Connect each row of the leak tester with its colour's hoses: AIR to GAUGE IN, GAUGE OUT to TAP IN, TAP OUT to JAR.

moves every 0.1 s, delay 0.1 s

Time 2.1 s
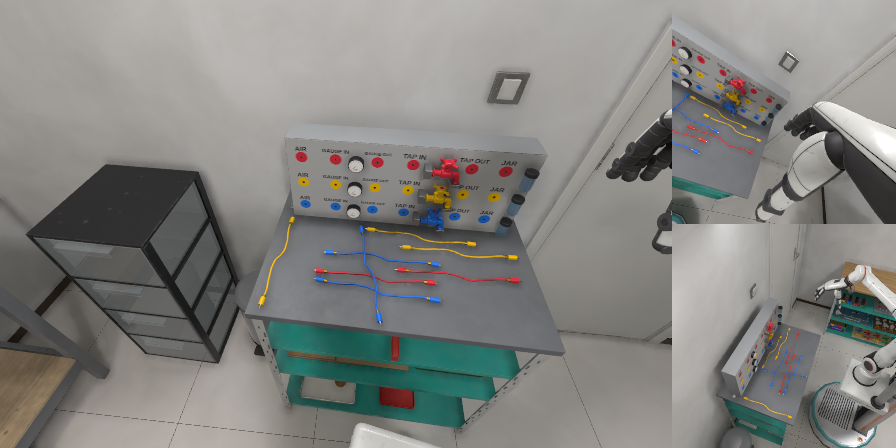C545 R612577340500600500526500597136t521485675i530648677m506649678r482650673l460647646e533534238 E516545

hold
Ri499500500m500498500
Ri497500500m500473498r500485502l500497502
Ri494500500m501437479r501441491l502469509
Ri493500499m502424446r502417458l509424494
Rm503447440r503432425l510415454
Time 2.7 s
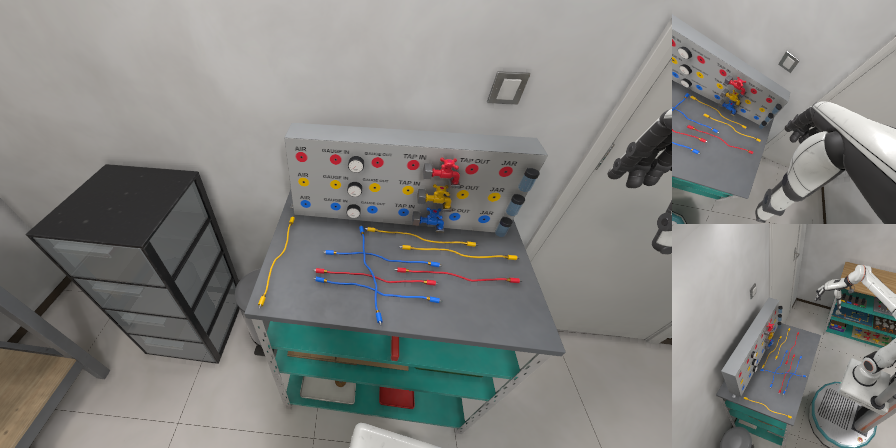C545 R612577340500600500526500597117t521484675i525648677m506598665r483605669l462624654e533534238 E516545

Rm502479459r502471436l506448436
Rm501496485r501495468l501487452
R500500500m500499491l500502483
Rm500500493r501500497l501500495
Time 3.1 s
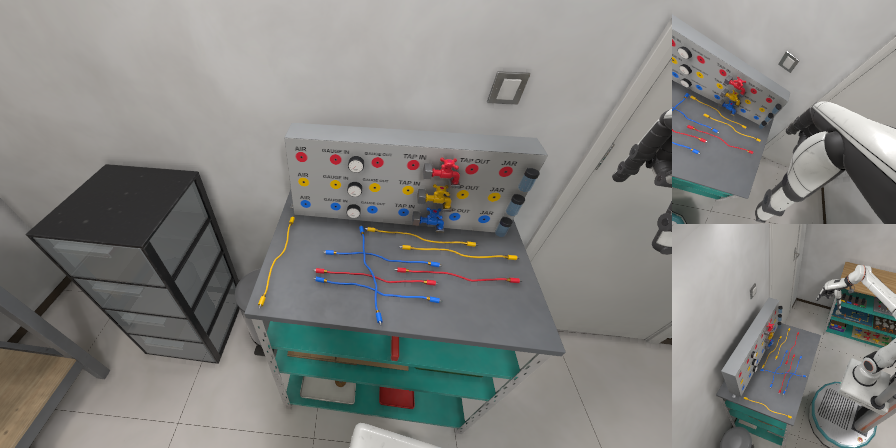C545 R612577340500600500526500597097t521484675i522643678m509562612r485557596l469554590e533534238 E516545

Rl501500497 B501504502
Rl501500497 B502515508
B504530515
Rl501501498 B505544521
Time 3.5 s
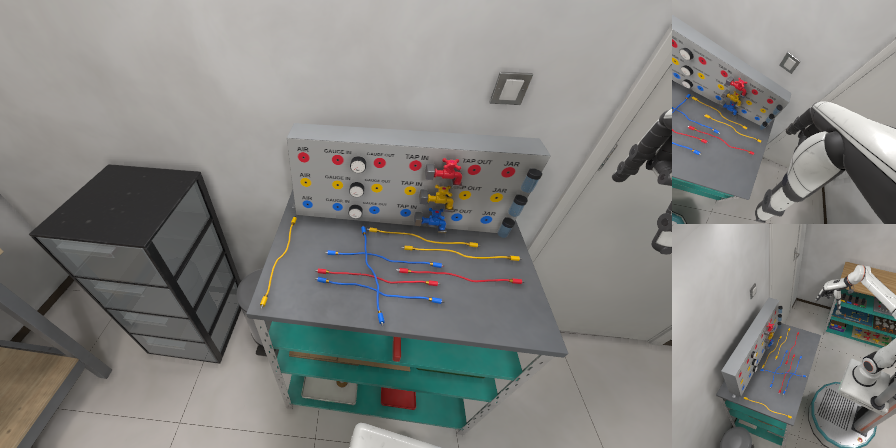C545 R611578341499600500526500597097t521484675i522643678m509562605r486557594l470554586e530534240 E516545

B506553526
Rl500501499 B507558529
B507559529
B506556528
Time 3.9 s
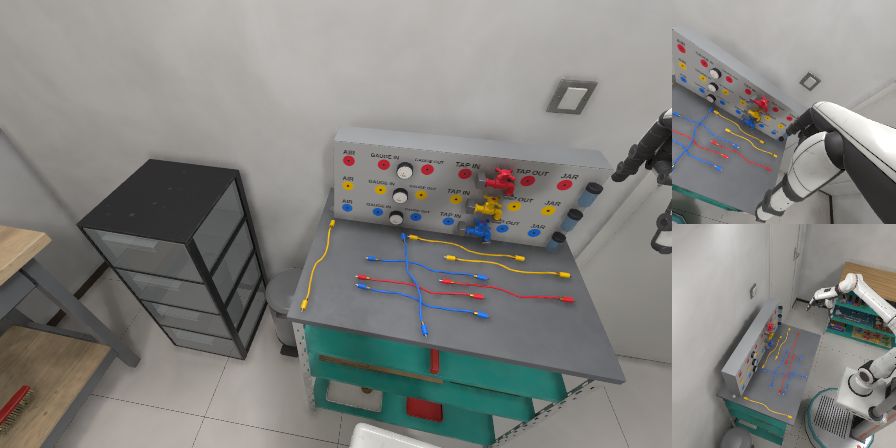C545 R612577341499600500526500597097t521484675i522643678m509562605r486557594l470555585e530534239 E516545

B505548524
B504537519
B503523512
hold
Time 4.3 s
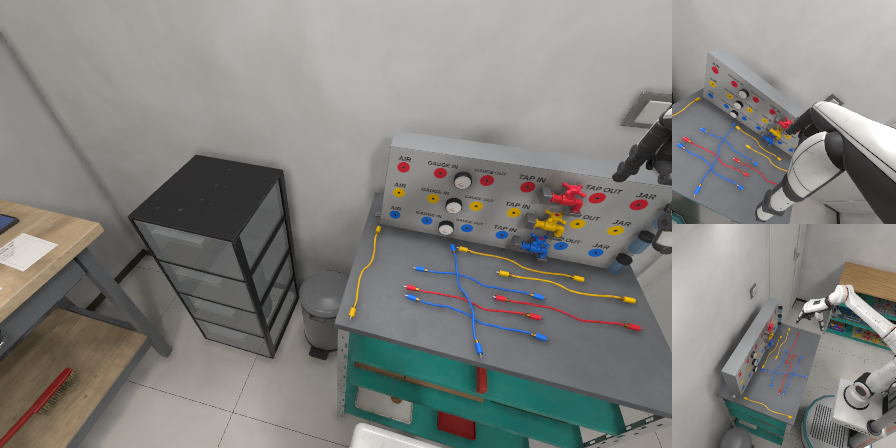C545 R612577340500600500526500597097t521484675i522643678m509562605r486557594l470555585e534534238 E516545

hold
hold
hold
hold
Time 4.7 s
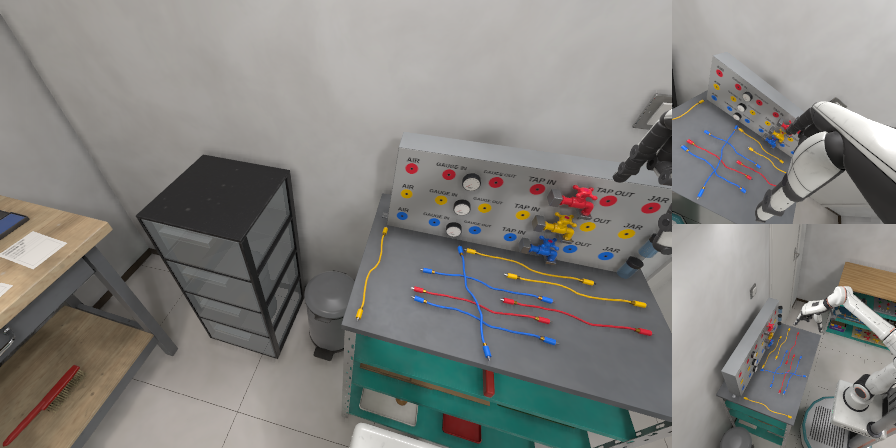C545 R612578341500600500526500597097t521484675i522643678m509562605r486557594l470555585e533534238 E516545

hold
hold
hold
R500501500
R500506500e500506500
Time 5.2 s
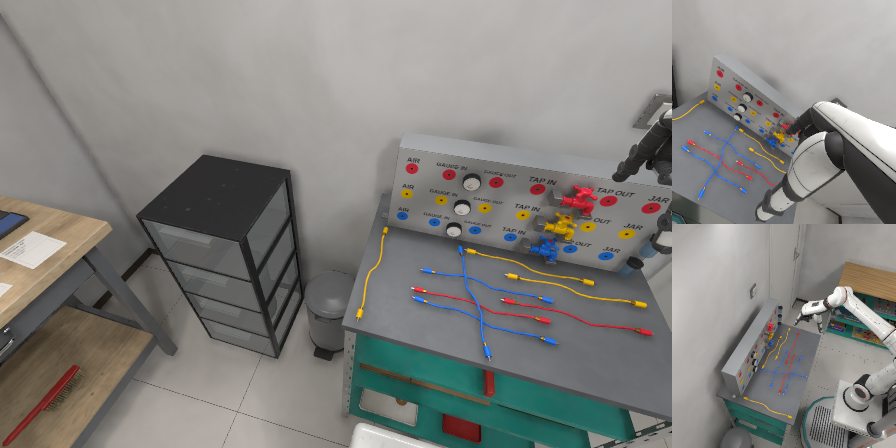C545 R612577341500600500526500597097t521484675i522643678m509562605r486557594l470555585e533534238 E516545

R500513499e500514500
R500519499e500520500
R500522500e500521500
R500526500e499521499
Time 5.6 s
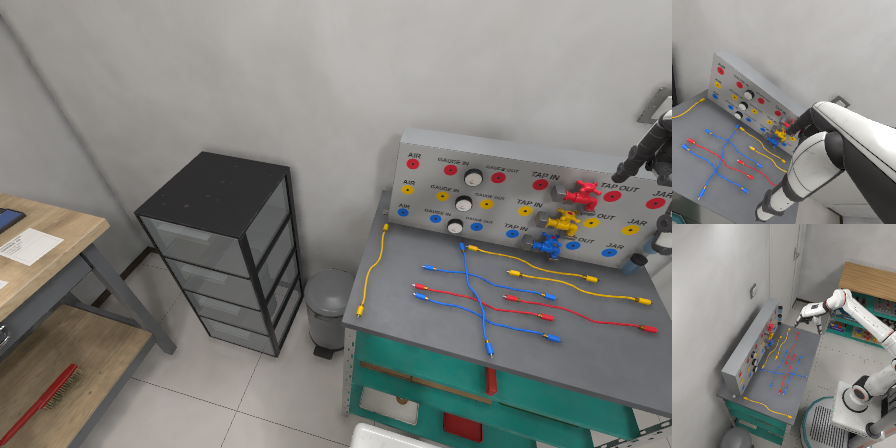C545 R612578340500600500526500597097t521484675i522643678m509562605r486557594l470555585e533535238 E516545

R500523500e499520499
R500520499e500520500
R500519499e500520500
R500519500e500521500
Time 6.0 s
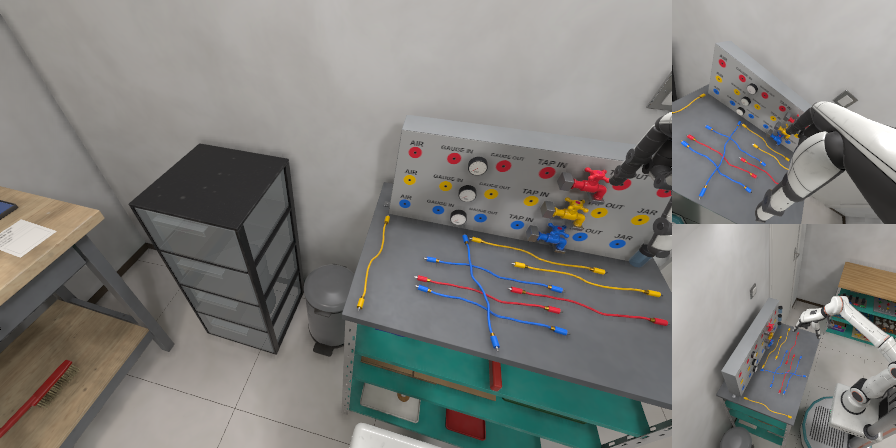C545 R612579340499600500526500597097t521484675i522643678m509562605r486557594l470555585e533535238 E516545

R500520500e500521500
R500519500e500520500
R500519499e500520500
R500519500e500520500
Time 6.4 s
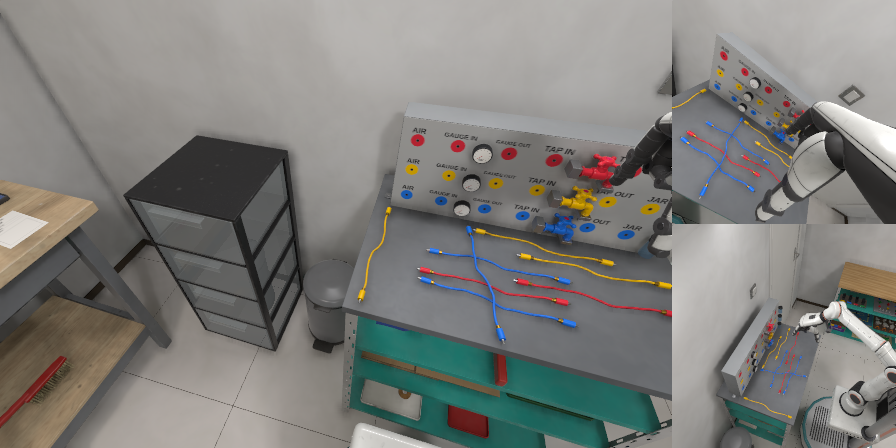C545 R612579341500600500526500597097t521484675i522643678m509562605r486557594l470555585e533535238 E516545

R500520500e500520500
R500520500e500520500
R500519499e500521500
R500519499e500521500
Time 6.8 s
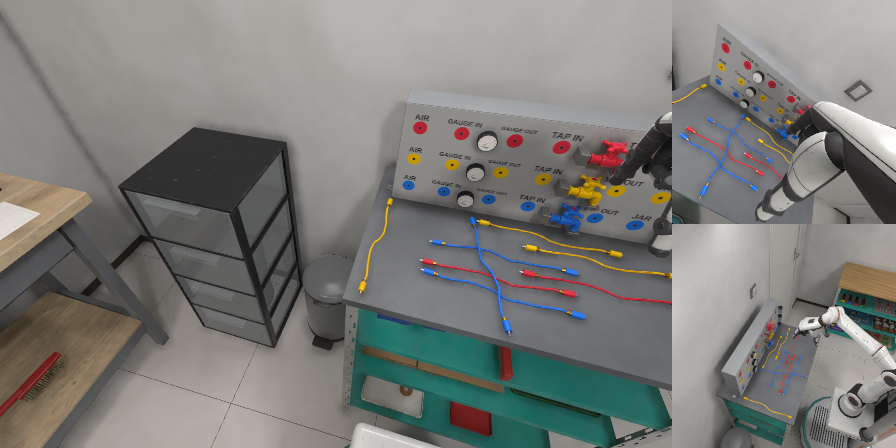C545 R612579341500600500526500597097t521484675i522643678m509562605r486557594l470555585e533535238 E516545

R500516500e501521501
R500511500e501517501
hold
hold
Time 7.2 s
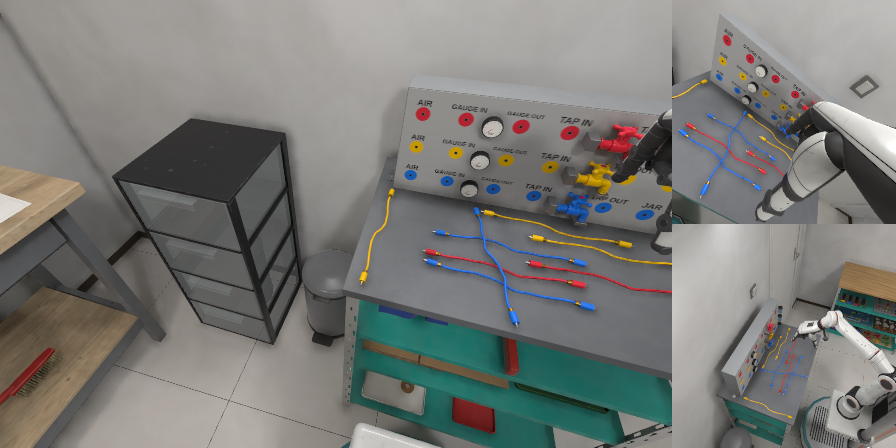C545 R612577341500600500526500597097t521484675i522643678m509562605r486557594l470555585e533534238 E516545

hold
hold
hold
E499500
E484498
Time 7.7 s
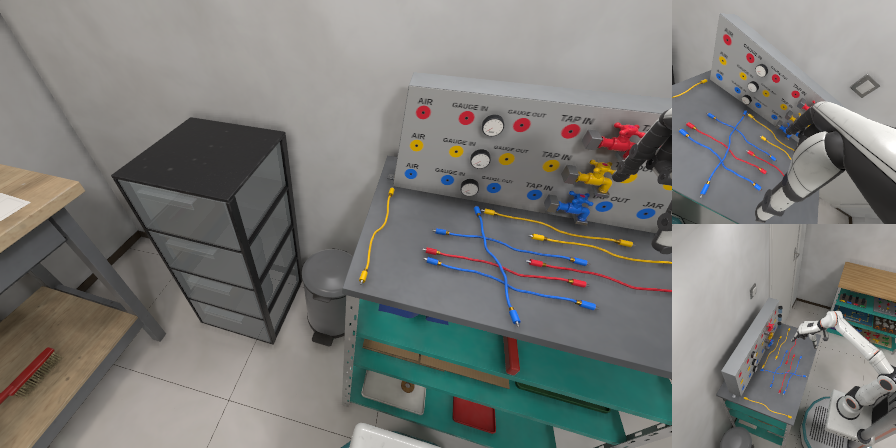C545 R611577341500600500526500597097t521484675i522643678m509562605r486557594l470555585e533534238 E516545

E456493
E422488
E395484
E384482
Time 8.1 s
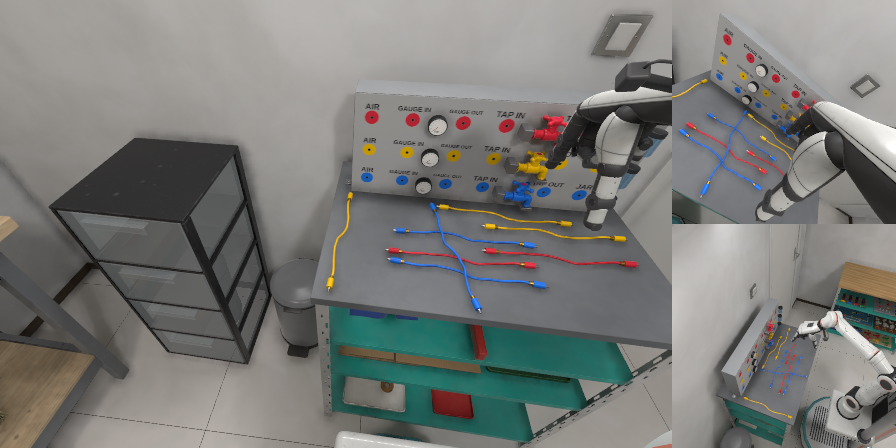C543 R578578366500600500500500600097t521484675i522643678m509562605r486557594l470555585e530535247 E500542

E392483
E419487
hold
hold
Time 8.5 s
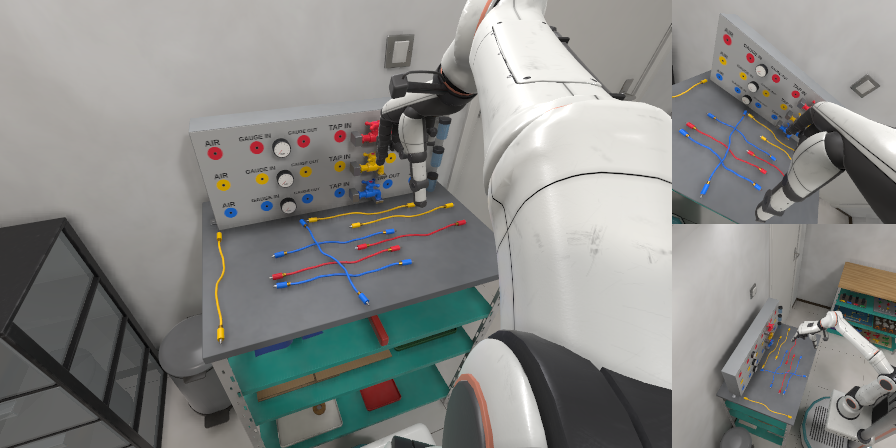C539 R520580385500600500462500592097t521484675i522643678m509562605r486557594l470555585e521536257 E478539

hold
hold
hold
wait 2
R513504507498500502500t500504501i500497500
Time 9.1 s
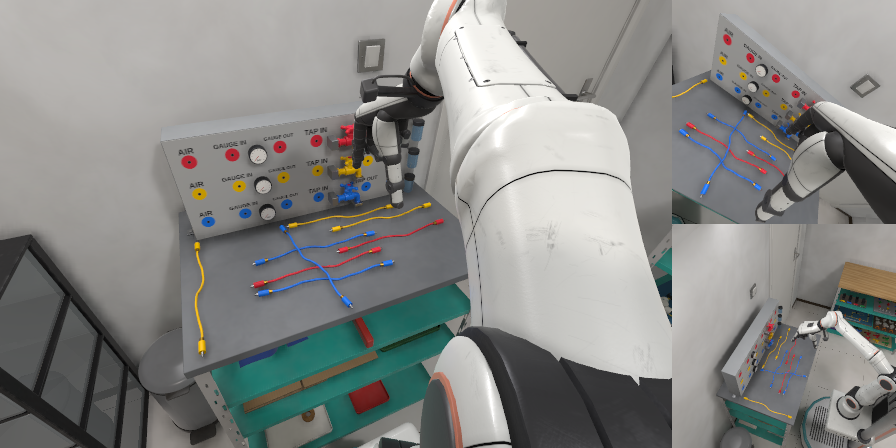C539 R516580386500600500459500591097t521484675i522643678m509562605r486557594l470555585e520536257 E477538

R528508514496500505500t500510501i500492500
R542512521495501507500t500514501i500492499
R550514525495501509500t500513500i500494498
R555516526495501510500t500512500i500492499
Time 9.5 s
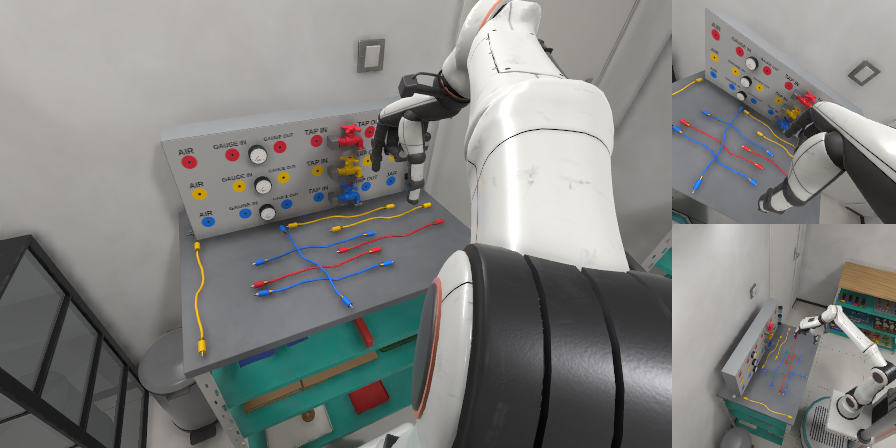C539 R532584394490599493460502592076t522499677i522632678m509562605r486557594l470555585e523535273 E477538

R558518526494501510500t500512500i500488500
R559519524495500510500t500513500i500486500
R557520523496500510500t500512500i500487498
R554520520497501510500t500510499i500487490
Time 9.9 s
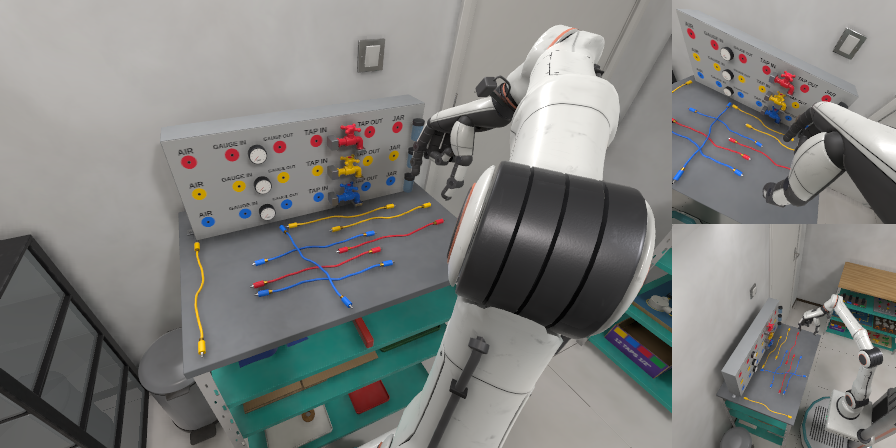C539 R556592404474596486459502591053t522515677i522616677m509562605r486557594l470555585e537540296 E477538

R549521518497501509500t500509494i501487483
R540518514498501507500t500510486i502489482
R531516510499501506500t501508485i502490490
R518514505t500503492i501490496
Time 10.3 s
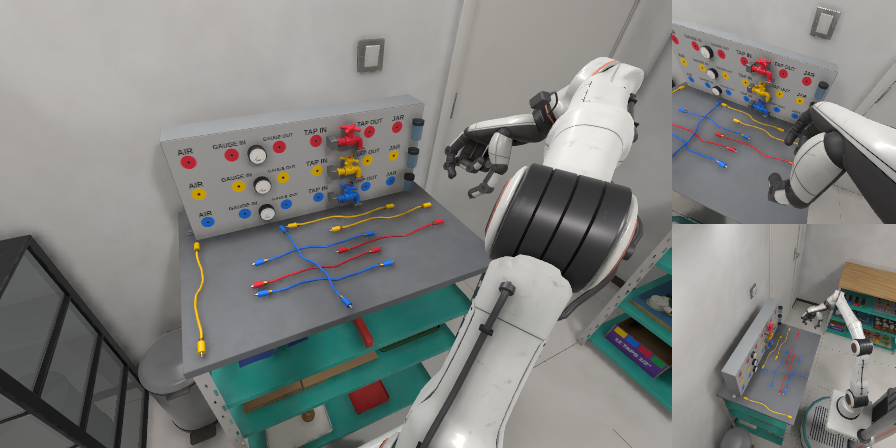C539 R573600410462591483460500592031t522528664i524599657m509562605r486557594l470555585e552550310 E477538

R508512502500500501500t501505491i500494499
R501507500t502510494i501495500
R500502500t502511495i501496500
Rt501508498i500497500
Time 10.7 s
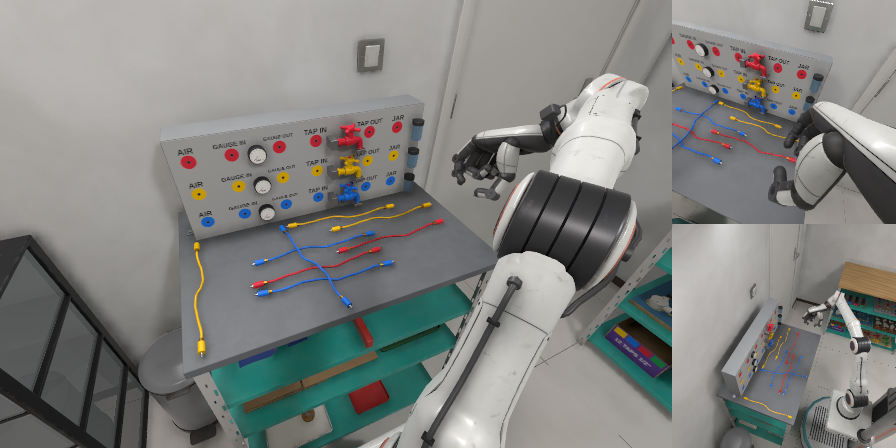C539 R576604411461591483460500592017t524538655i525591657m509562605r486557594l470555585e554552312 E477538

R499499499
hold
Rt500501500
hold
Rt500502500
Rt501502499i501495498m500500499r499500499l500500499
Rt500501500i500499500m500500501r499500500
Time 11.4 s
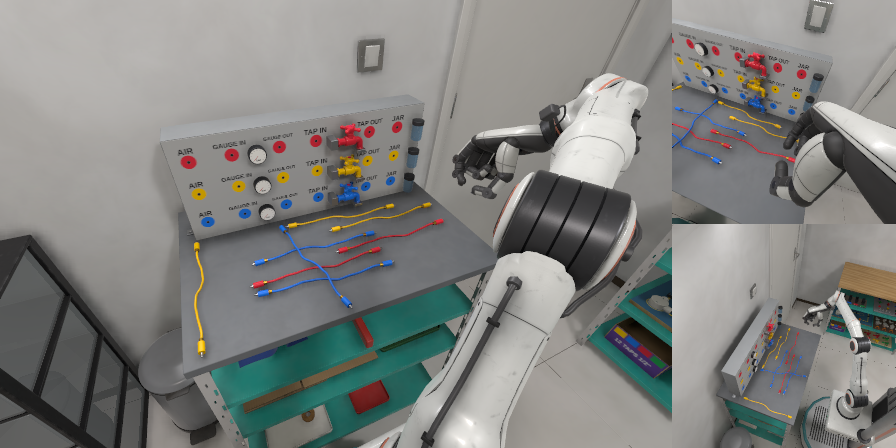C539 R576604411461591483460500592012t524543654i525590657m509562605r486557594l470555585e554551312 E477538

Rm500500501
Rr500500501l501500500
hold
R499498498
hold
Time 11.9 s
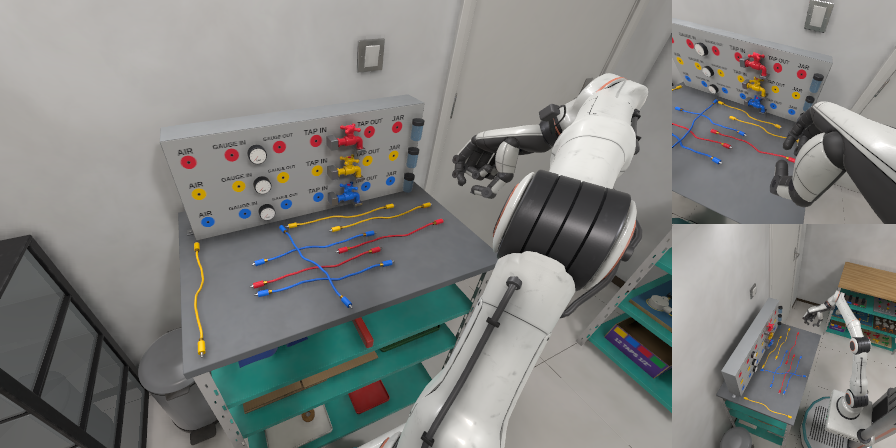C539 R576604411461591483460500592010t524544654i525590657m509561605r486557594l470556584e554551312 E477538

hold
hold
R487505495500493500500
R474510490499485500500
R463516486498478499500
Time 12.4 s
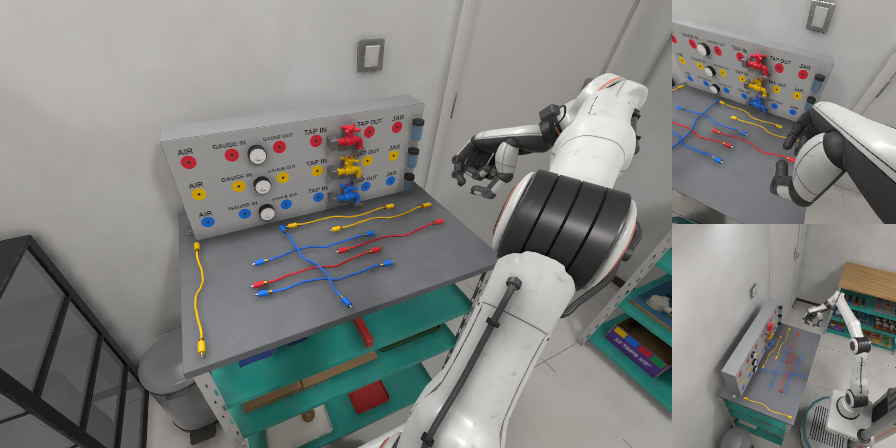C539 R572605410462591480454500589010t524544654i525590657m509561605r486557594l470556584e553551312 E477538

R457518483498473499500
R452521481498470499500
R450521480498468499500
R449521479498468500500
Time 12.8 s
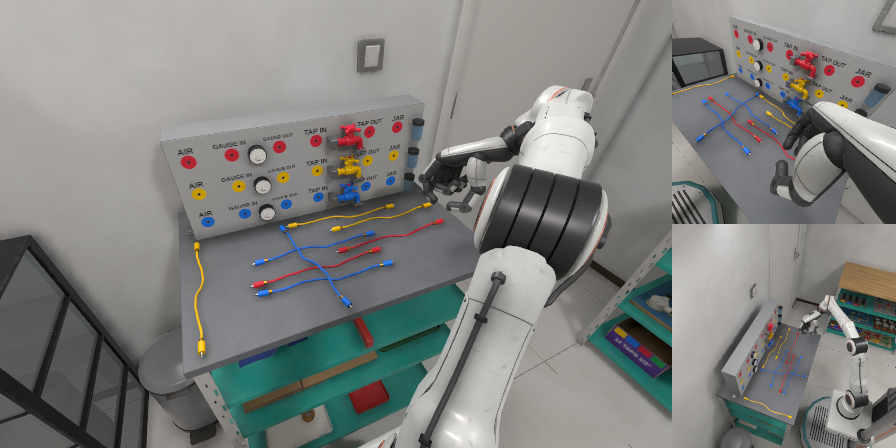C539 R555614401475591466423503564010t524544654i525590657m509561605r486557594l470556584e547551316 E477538

R449521479497468500500
R450521479497468500500
R450521478496468501500
R452520478496468501500
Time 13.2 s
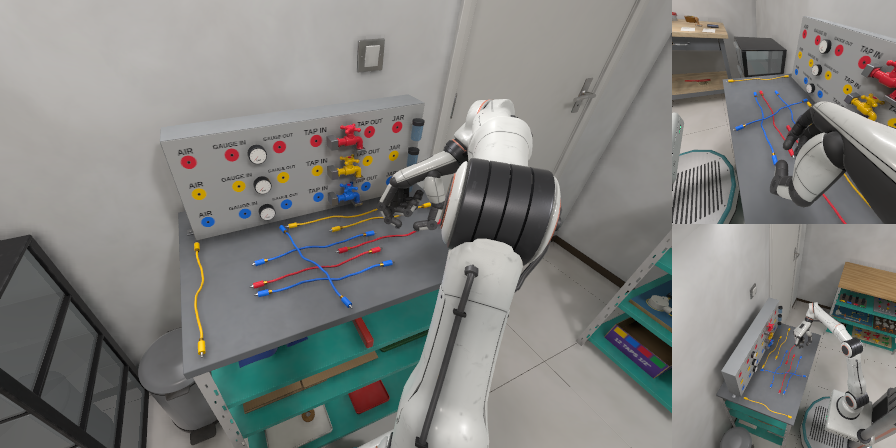C539 R535623392495590457402505521010t524544654i525590657m509561605r486557594l470556584e537551320 E477538

R452520478497468501500
R453519478497469501500
R454519477496469501500
R458517479496471501500
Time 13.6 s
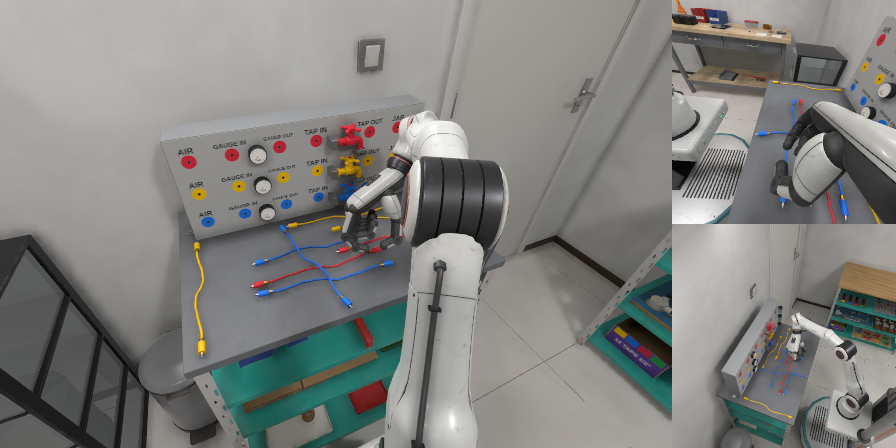C539 R516632382516588456404504474010t524544654i525590657m509561605r486557594l470556584e526552323 E477538

R463515481497474501500
R471514484497478501500
R477513487497482502500
R486512492498489502500
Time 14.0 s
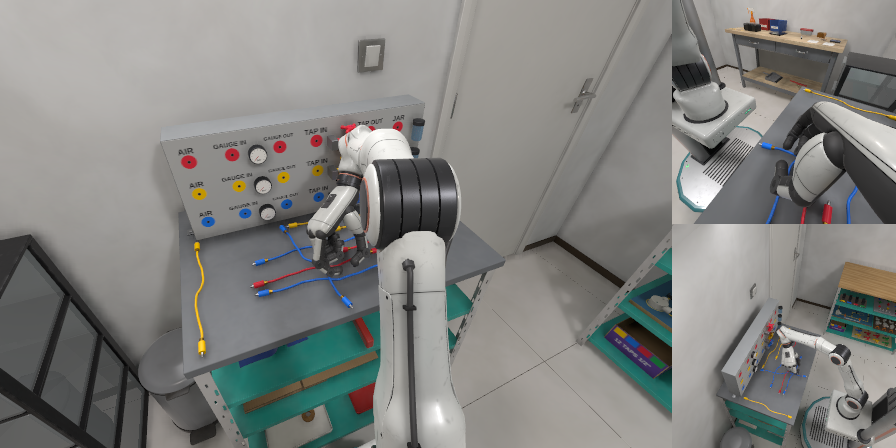C539 R502638375531587461420502440010t524544654i525590657m509561605r486557594l470556584e516553325 E477538

R492511495499494501500
R497507497
R499503498
hold
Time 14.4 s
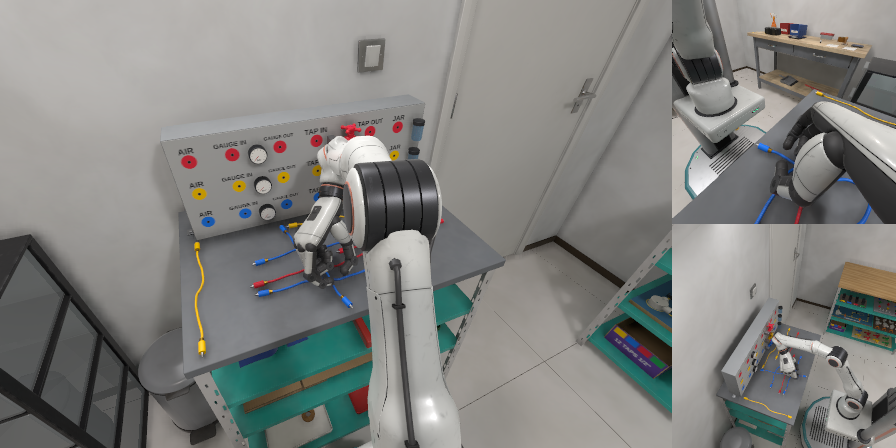C539 R499642373534586463426500433010t524544654i525590657m509561605r486557594l470556584e514554326 E477538

hold
hold
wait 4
R502499500
hold
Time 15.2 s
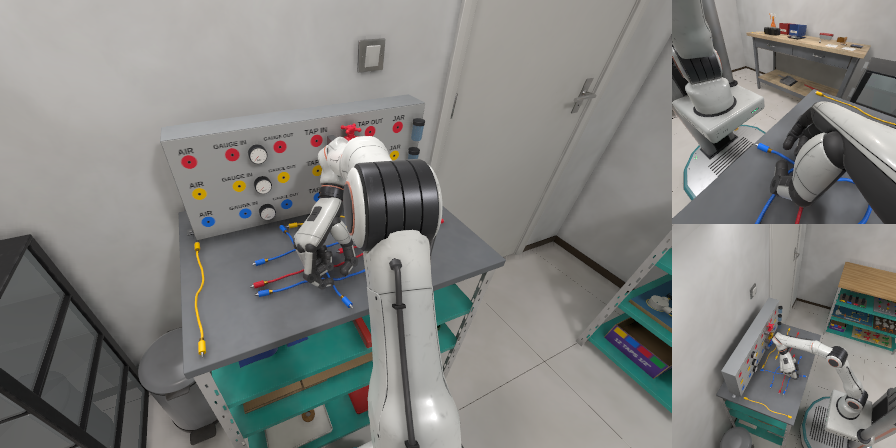C539 R499642373533587463425500434010t524544654i525590657m509561605r486557594l470556584e515554326 E477538

R501500499
hold
hold
R504501490499502499500
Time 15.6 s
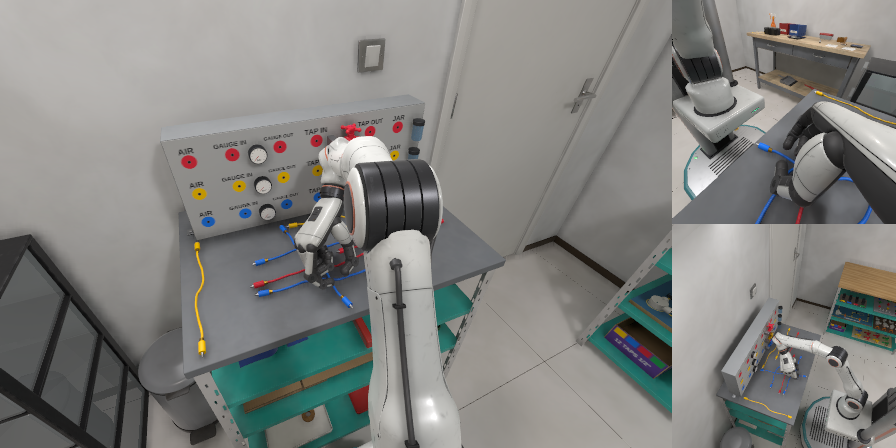C539 R499643373533587463425500434010t524544654i525590657m509561605r486557594l470556584e515554326 E477538

R507503480498505498500
R509504475498506498500
R508504477498505499500
R505508484
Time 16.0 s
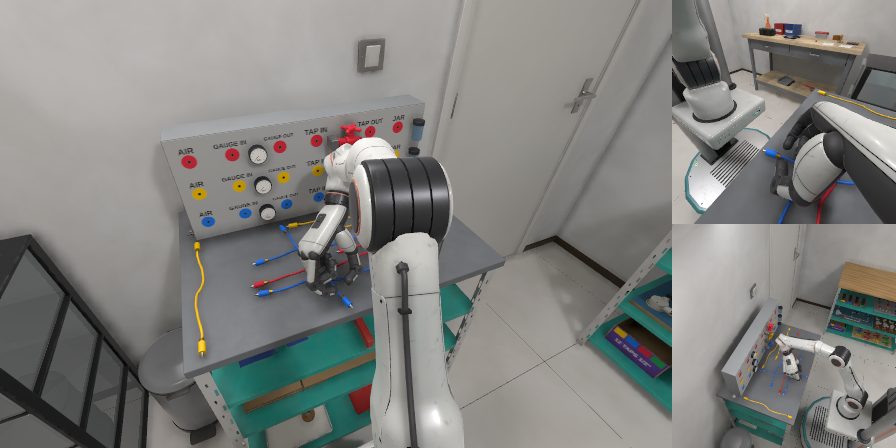C539 R502644365533585458421500439010t524544654i525590657m509561605r486557594l470556584e517550321 E477538

R503510492499501500500
R502509497
R501506499
R500504499
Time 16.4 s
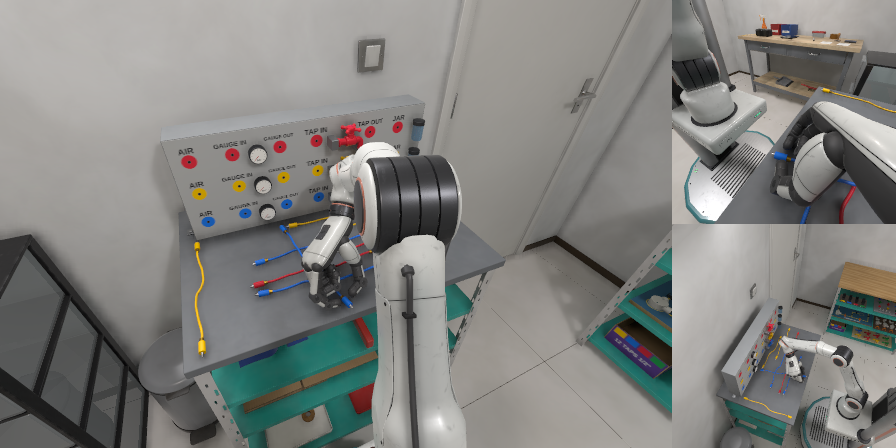C539 R503648362533584456420500440010t524544654i525590657m509561605r486557594l470556584e517550321 E477538

R500503499
hold
hold
Rt500503500i500498500
Rt500505500i500496500
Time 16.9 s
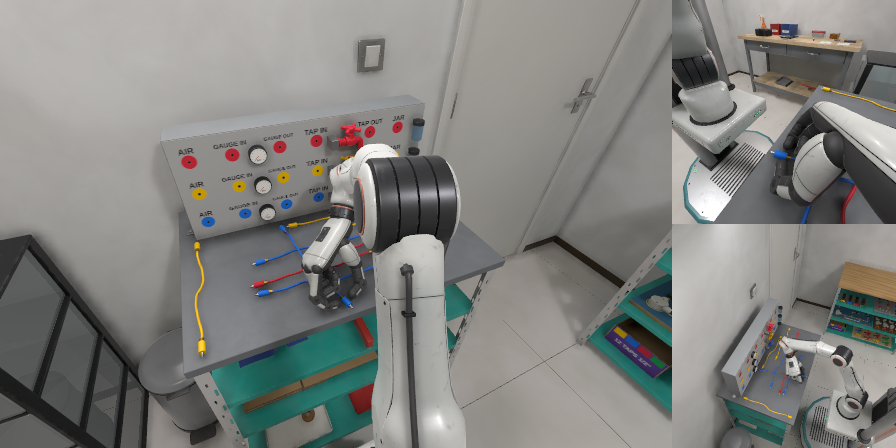C539 R503649362532584456420500440010t525544654i525589656m509561605r486557594l470556584e517550321 E477538

hold
Ri500496501
Rt499502501i500496501
Ri500496500
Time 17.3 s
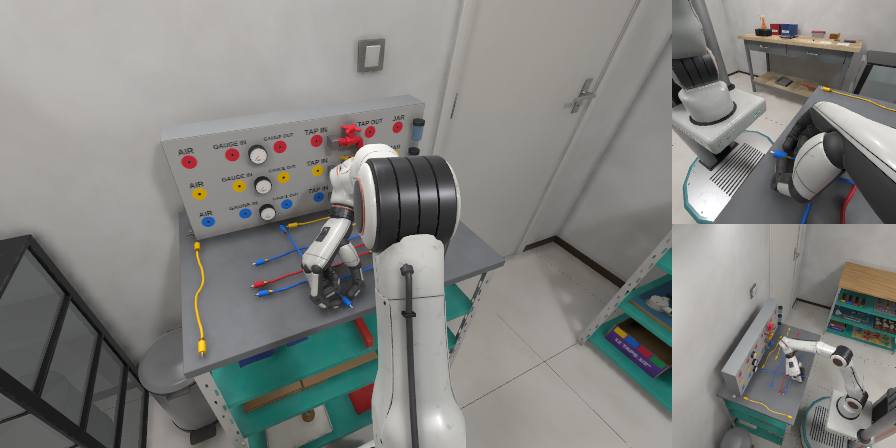C539 R503649362532584456420500440003t525548654i525584656m509561605r486557594l470556584e517550321 E477538

Rt499503500i500495500
Rt499504500i500495500
Rt499500500i500499500
Rt500504498i501495498m500500498r500501498l500500499
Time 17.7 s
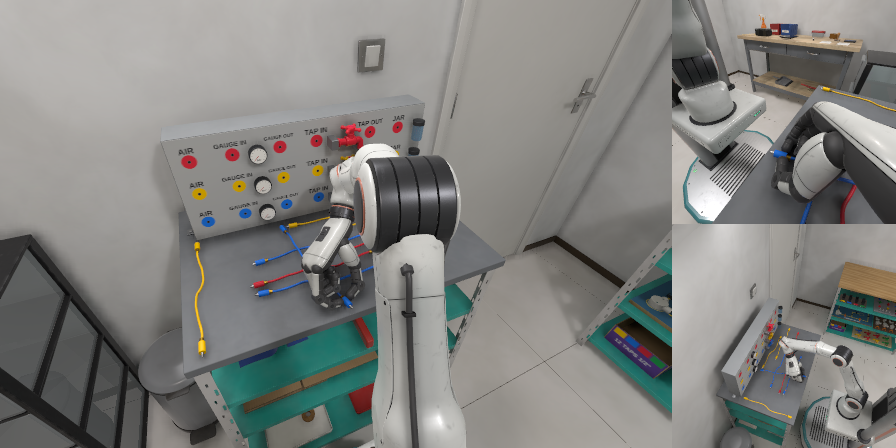C539 R503649362532584457420500440000t525550655i526581657m509561605r486557594l470556584e517550321 E477538

Rt501509496i502491495m500500496r500500496l500500496
Rt501514494i503487493m500500495r500500496l501500496
Ri502488494m500500495r500500496l501501496
Rm500500495r500500496l501501496
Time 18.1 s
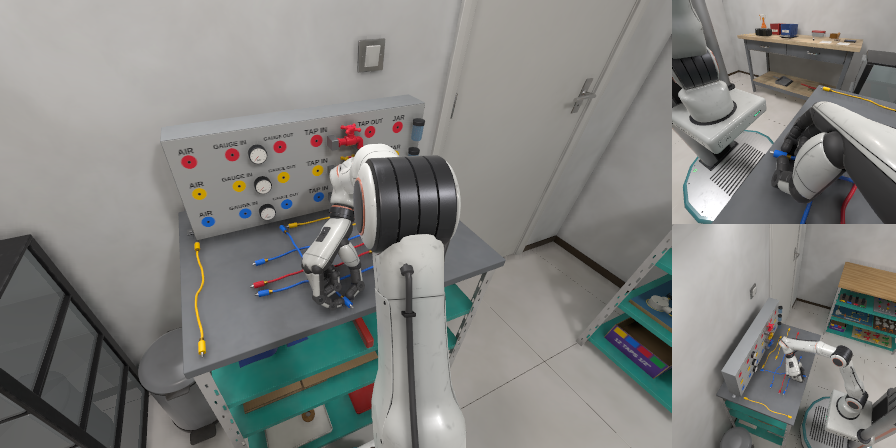C539 R503649362532584457420500440000t525552654i527579656m509561600r486557589l470556580e517550321 E477538

Rm500500496r500501496
Rm500500496r500501496l500501497
Rm500500496r500501496l500501497
R501498499500501500500m500500496r500501496l500501497
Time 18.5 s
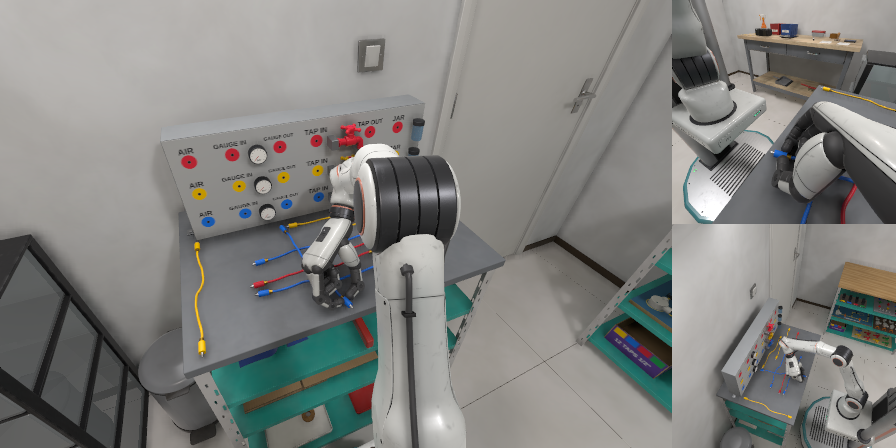C539 R503649362532584457420500440000t525552654i526579656m509562594r486558584l470558576e517550321 E477538

R500487499501504500500m500501496r500501497l500501497
R499472499502509499500t501510495i502490494m500501497r499501497
R498460499502515498500t500506497i501493497m500501497r499502498l500501498
R497455499502521498500t500505498i501495498m500502498
